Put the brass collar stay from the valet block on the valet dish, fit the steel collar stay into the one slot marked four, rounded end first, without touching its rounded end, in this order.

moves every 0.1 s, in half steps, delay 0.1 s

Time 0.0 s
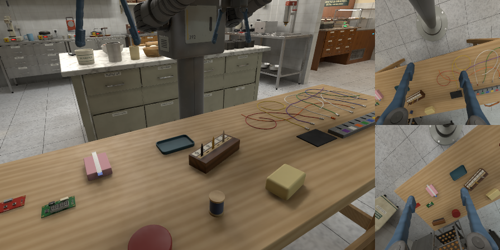C525 R450512399500600500600500506124e508470454 L542522490500600500600500506124e616456529

hold
Re500484506
Re500456517
Re495432527
Re491418534
Re482412536
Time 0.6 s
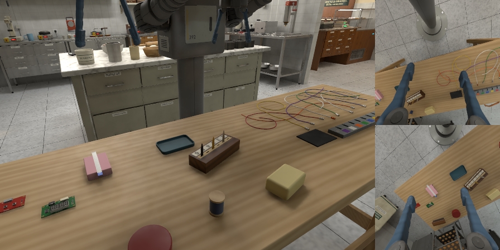C525 R450512399500600500600500506124e507461458 L542522490500600500600500506124e616456529

Re475410538
Re467410538
Re458412537
Re450412537
Re441416537
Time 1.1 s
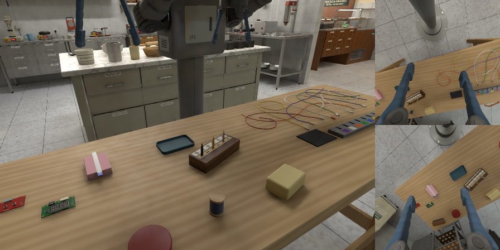C525 R450512399500600500600500506124e500442466 L542522490500600500600500506124e616456529

Re431418535
R507504499499502501460e444438529
R518510496499506501460e474468519
R541526491496514501460
R570544483496524501500
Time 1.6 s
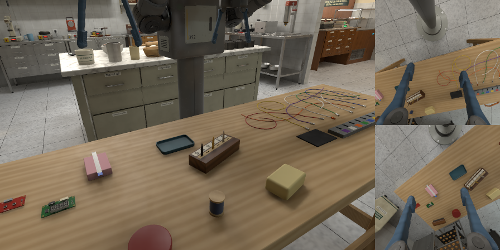C525 R453513398499600499600501502113e491431471 L542522490500600500600500506124e616456529

R591558479493532501460
R607568475491538503463
R611570477491540503500
R614572477491540503500e565548510
R614572474491540503500e556548510
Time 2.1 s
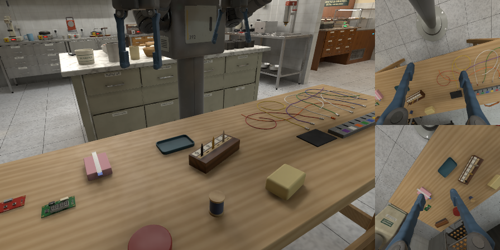C525 R474527393496600495597502476050e507441472 L542522490500600500600500506124e616456529

R614572474490540501500e555552508
R612574475490540501500e551552507
R612574475490540501500e535542502
R611572477491540503500e526538495
R609570475491538503500e523542492
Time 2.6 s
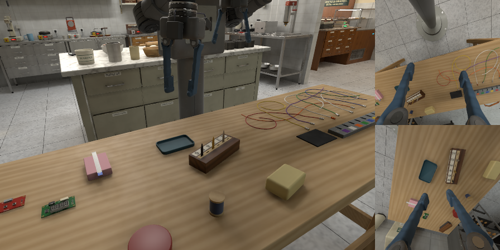C525 R499543388492599490585502448050e516451472 L542522490500600500600500506124e616456529

R598572478491534503500e524550488
R580572482493528501500e526558489
R555572488494520500500e527560491
R533570494496512499500
R516560496
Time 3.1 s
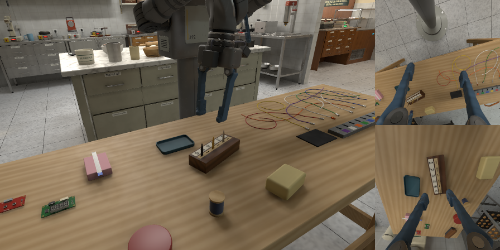C525 R515559384488599488573501432050e521464470 L542522490500600500600500506124e616456529

R506544497
R501528499
hold
hold
hold
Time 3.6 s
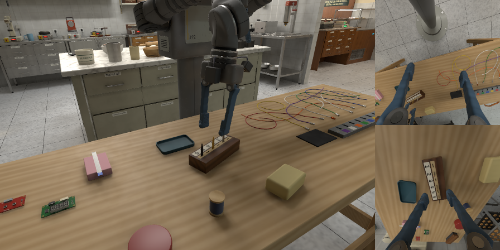C525 R515565384488599487573500432050e522467469 L542522490500600500600500506124e616456529

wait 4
R500504500500500500470
R500512500
R500524500
R500532500
R500538500
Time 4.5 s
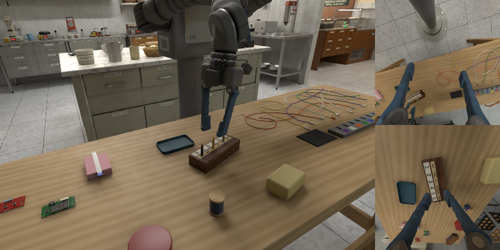C525 R515568384488599487573500432020e523469468 L542522490500600500600500506124e616456529

R501540501
R501534501e499516493
R500524500
R500512500
hold
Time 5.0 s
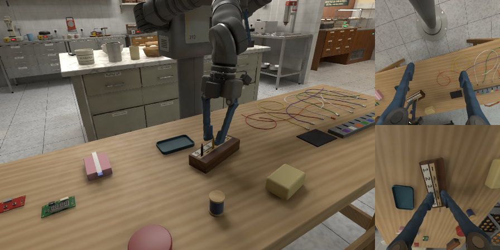C525 R515574384488599487573500432020e523473467 L542522490500600500600500506124e616456529

hold
R500500500500500500480
hold
hold
hold
hold
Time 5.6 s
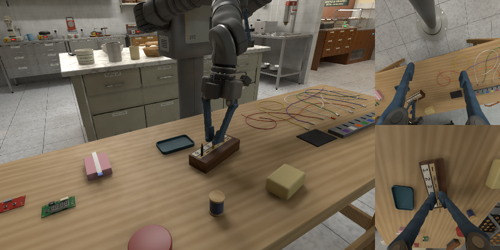C525 R515574384488599487573500432000e523473467 L542522490500600500600500506124e616456529

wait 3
R500492500
R500482500
R500468500
R500458500
R500454500
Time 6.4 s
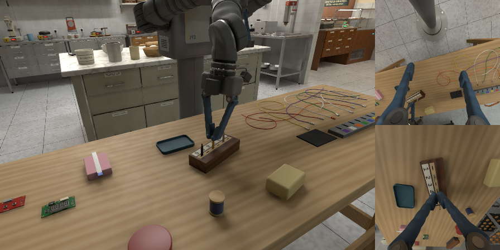C525 R515570384488598487573500432000e523470468 L542522490500600500600500506124e616456529

R500452500
R497456503503500497500e487468501
R491458505507500493500
R480468511513500485500
R473480515519500476500
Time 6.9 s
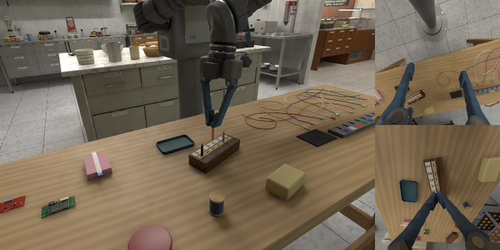C525 R515561385491599489573499432000e521465469 L542522490500600500600500506124e616456529

R466492519526500469500
R461496520528500465500e429476446
R460498522529500464500e429488443
R460498522529500464500e432498446
R460502522529500464500e429506443
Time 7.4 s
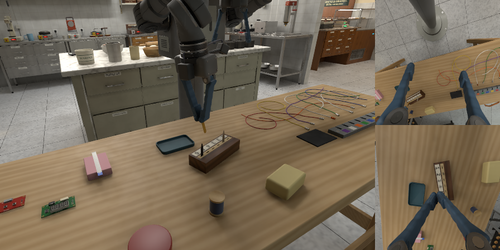C525 R507559389513599507572495431000e509458460 L542522490500600500600500506124e616456529

R460508522529500464500e425516442
R460516522529500464500e423528441
R459526523529500464500e422540439
R459536523529500464500e422554439
R459542523528502462500e419566442
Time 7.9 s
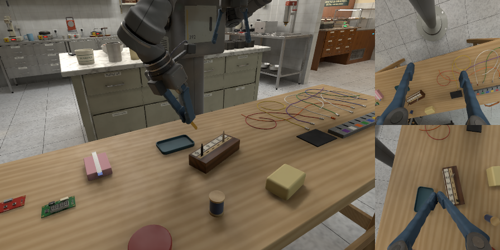C525 R499562394538588527571491430000e493462448 L542522490500600500600500506124e616456529

R460544522528502462500e416576445
R460546522528502462500e412584449
R460544519528500465500e410588456
R463540519525500468500e416588464
R470530515519500473500e434574478
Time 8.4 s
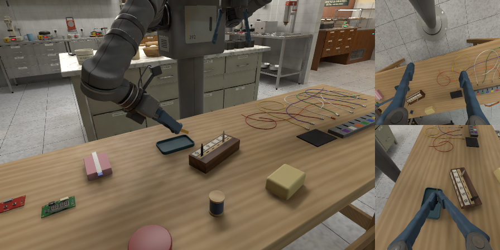C525 R489573399561565545567487427000e471482435 L542522490500600500600500506124e616456529

R477522511513500482500e454554486
R487512507507500490500e475532494
R494506503
hold
hold
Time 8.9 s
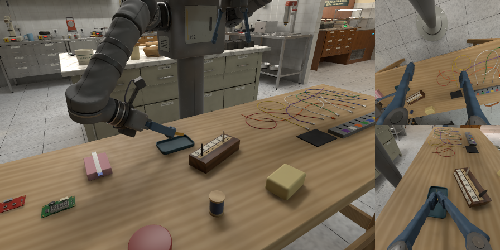C525 R486575400566557548566486426000e465489433 L542522490500600500600500506124e616456529

R500504500
R500508500e506510500
R500516500e508520500
R500522500e510526499
R500526500e508528500
R500526500e506530500
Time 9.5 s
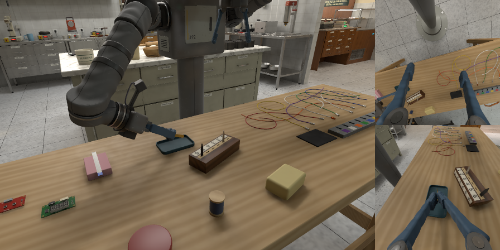C525 R486578400566557548566486426000e467493433 L542522490500600500600500506124e616456529

R500522500e506524500
R500516500e507520502
hold
R500504500
hold
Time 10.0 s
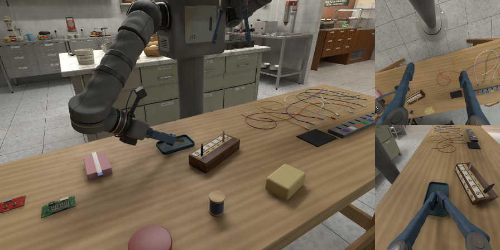C525 R486582400566557548566486426000e468497433 L542522490500600500600500506124e616456529

hold
R500500500500500500510
R500500500500500500507
hold
hold
hold
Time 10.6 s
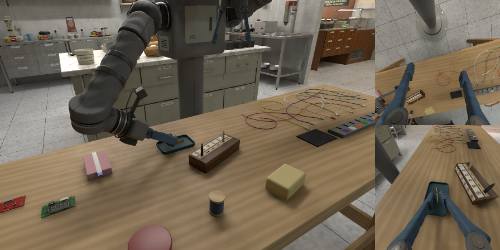C525 R486582400566557548566486426015e468497433 L542522490500600500600500506124e616456529

hold
hold
hold
R499492499
R496482496
R490464493e504482501
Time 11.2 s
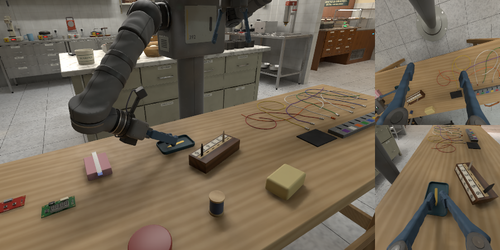C525 R486581400566557548566486426013e468496433 L542522490500600500600500506124e616456529

R487454490e510480502
R490462493e520494503
R496478496e524512505
R499494499500498500500e528526506
Re527532505
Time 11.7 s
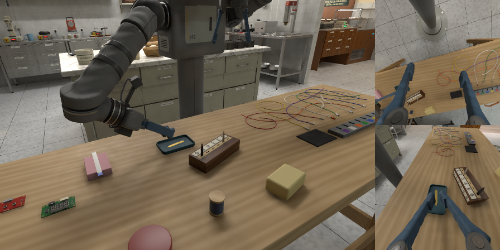C525 R484574399566558548566486426013e472496434 L542522490500600500600500506124e616456529

Re525532506
Re521532505
R501502501e518530505
Re515528505
R501498501499498499519
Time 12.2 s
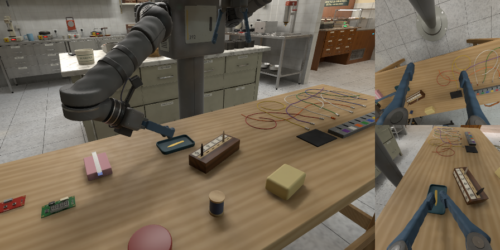C525 R484574399566558548566486426013e476501435 L542522490500600500600500506124e616456529

R504486499494492500500
R509474495487484501500
R519468493480474502500
R528472495476466504500
R534476495474464505500
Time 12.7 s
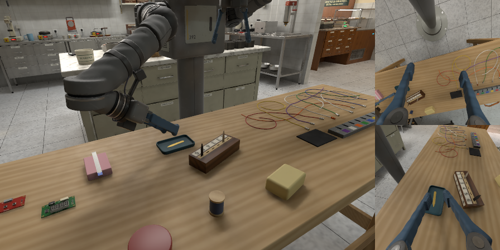C525 R487570398559563550575480438032e482501436 L542522490500600500600500506124e616456529

R535478496473462504500
R534480495473462504500
R533480496473462504500
R534480495473462504500
R534480495473462504500
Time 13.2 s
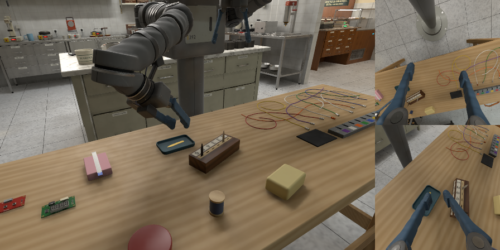C525 R494565397542575550590473466032e494499441 L542522490500600500600500506124e616456529

R534480495473462504500
R534480495474462505500e553514532
R534484495474462505500
R535488494473462504500
R538494494473464504500
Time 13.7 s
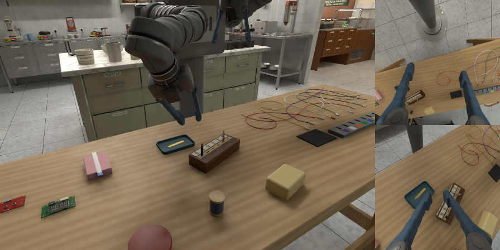C525 R501561395525586544596472499032e506502448 L542522490500600500600500506124e616456529

R541498494473464504500
R543502492473462504500
R540504492473462504500
R543504492473462504500
R543506492473462504500
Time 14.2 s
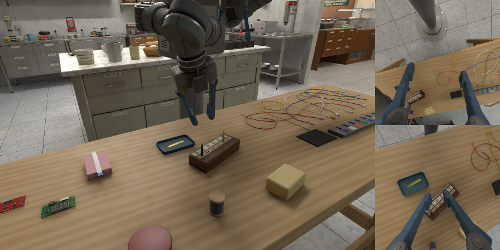C525 R509561394513594532593477527032e513508454 L542522490500600500600500506124e616456529

R544506491473462504500
R543506492473464504500
R544504491473464504500
R544504491473464504500
R541506491476464504500
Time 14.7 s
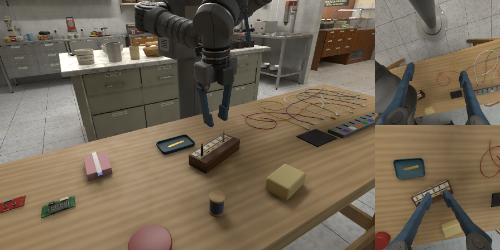C525 R520562392503599513581490558032e520519464 L542522490500600500600500506124e616456529

R538508494477466502500
R531512495482474501500
R521518496487482501500e494544517
R511520497493490501500
R504518499
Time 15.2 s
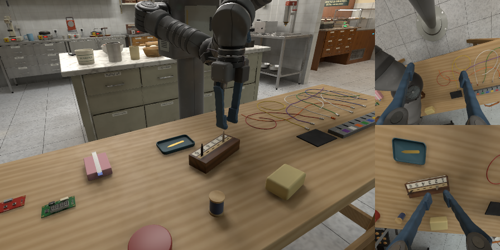C525 R526565391500600501569500573032e521528469 L542522490500600500600500506124e616456529

R500510500
hold
hold
hold
hold
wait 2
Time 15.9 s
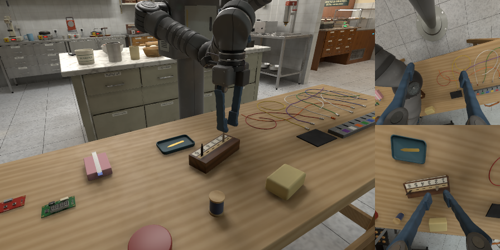C525 R526566391500600500568500573032e520530469 L542522490500600500600500506124e616456529

R500504500500500500492
R499510501
R496520504
R493530507
R490536510
R490536510
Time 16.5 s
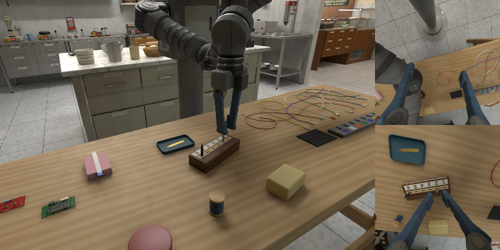C525 R525570392500600500568500573024e520532470 L542522490500600500600500506124e616456529

R491528508
R496520504
R497512503
hold
hold
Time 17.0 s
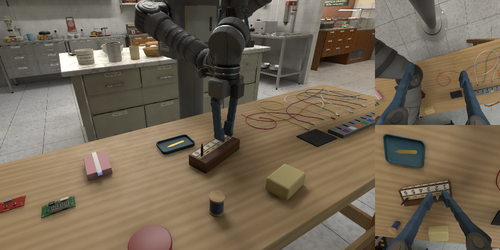C525 R524575393500600500568500573024e519536472 L542522490500600500600500506124e616456529

R500498500500500500476
hold
hold
hold
hold
hold
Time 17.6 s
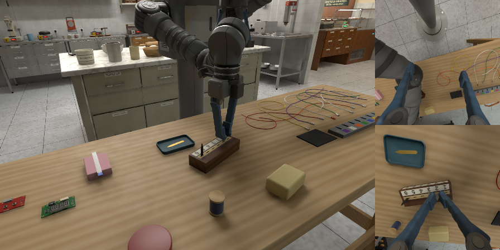C525 R524575393500600500568500573007e519536472 L542522490500600500600500506124e616456529

hold
hold
R500492500
R500484500
R500472500
R500464500
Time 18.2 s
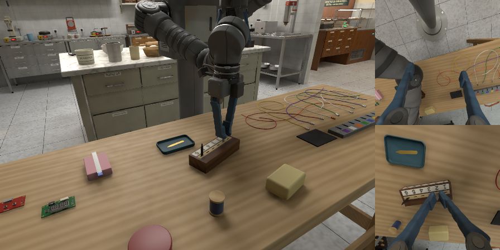C525 R524573393500600500568500573007e519535472 L542522490500600500600500506124e616456529

R500458500
R500458500e506476492
R496466496
R489476488
R478488477
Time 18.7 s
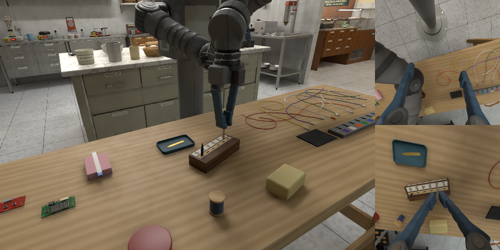C525 R523565393500600500568500573007e521530470 L542522490500600500600500506124e616456529

R469496468
R465502461
R467506463
R474512473
R483514483
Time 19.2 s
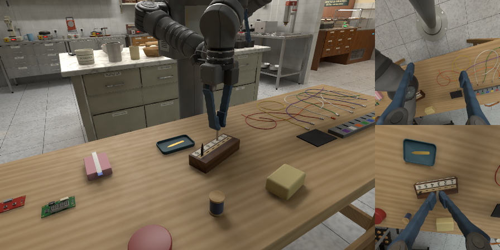C525 R517565386500600501568500573007e515529463 L542522490500600500600500506124e616456529

R493514493
R497510497
R499506499
hold
hold
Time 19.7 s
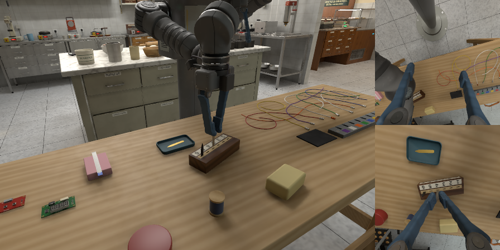C525 R515567384500600500568500573007e514530462 L542522490500600500600500506124e616456529

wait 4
R500502500
R500506500
R500510500
R500512500
R500512500
R500514500
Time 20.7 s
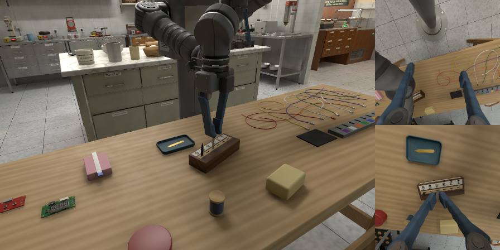C525 R515569384500600500568500573007e513531463 L542522490500600500600500506124e616456529

R500514500
R500514500
R500514500
R500514500
R500514500
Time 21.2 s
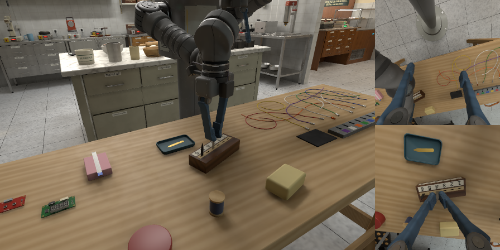C525 R515572384500600500568500573007e512533463 L542522490500600500600500506124e616456529

R500512500
R500512500
R500514500
R500512500
hold
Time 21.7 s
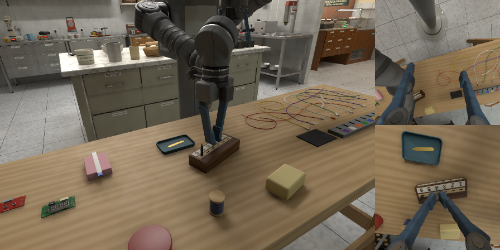C525 R515575384500600500568500573007e512535463 L542522490500600500600500506124e616456529

hold
R500500500
hold
hold
hold
hold
hold
R500500500500500500514
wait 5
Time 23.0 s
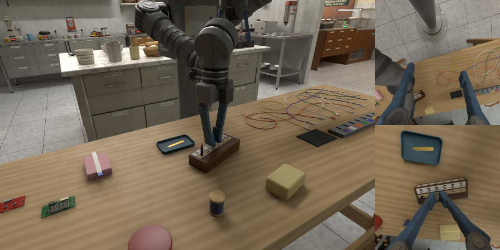C525 R515575384500600500568500573022e512535463 L542522490500600500600500506124e616456529

R500496500
R500488500
R500474500
R500456500
R500438500500500500538
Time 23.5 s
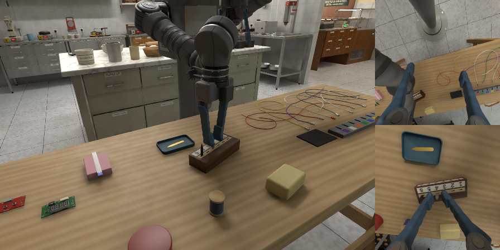C525 R515572384500600500568500573022e513533463 L542522490500600500600500506124e616456529

R500424500
R500420500
R500422500
R500434500
R500450500
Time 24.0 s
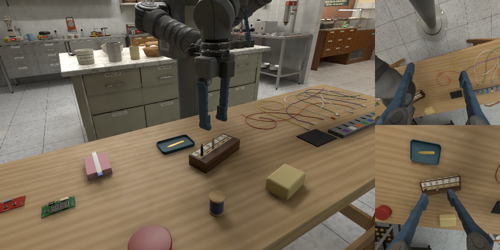C525 R515557384500600500568500573060e517522461 L542522490500600500600500506124e616456529

R500468500
R500484500
hold
hold
hold
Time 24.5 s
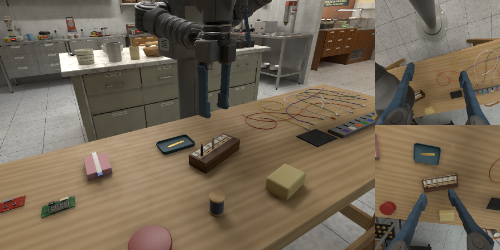C525 R515551384500600500568500573060e518518461 L542522490500600500600500506124e616456529

hold
hold
hold
hold
hold
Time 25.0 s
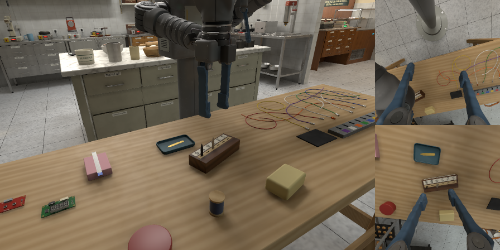C525 R515551384500600500568500573060e518518461 L542522490500600500600500506124e616456529

hold
hold
hold
hold
hold
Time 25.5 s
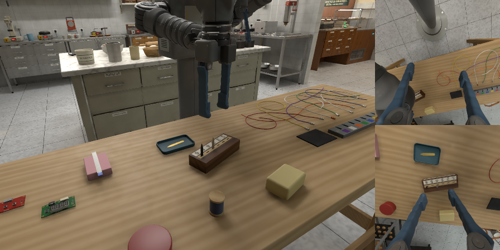C525 R515551384500600500568500573060e518518461 L542522490500600500600500506124e616456529

done
